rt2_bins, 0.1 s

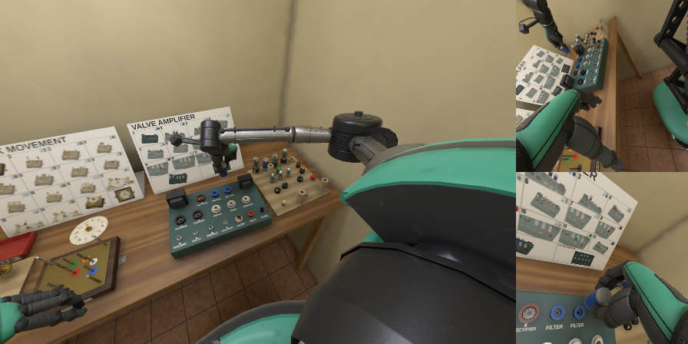R 525 -233 172, 1 1 -100, 77 -64 0, 22, tips 15 27 124, 23 65 125, 5 64 125, -10 43 56, -22 42 51. L 316 243 163, 0 0 -100, -26 97 0, 96, tips 15 12 123, 21 -106 124, 4 -106 125, -13 -107 122, -28 -104 102. Base. Head -37 42. Camera 75 -50 588, 58 -45 -68, -60 -80 1

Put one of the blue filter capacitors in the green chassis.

0 128 138 120 128 128 128 236 128 128 128 128 128 128 128 128 128 128 128 128 128 128 128 128 128 128 128 128 128 0 128 128 128 128 128 128 128 128 128 128 128 128 128 128 128 128 128 128 128 128
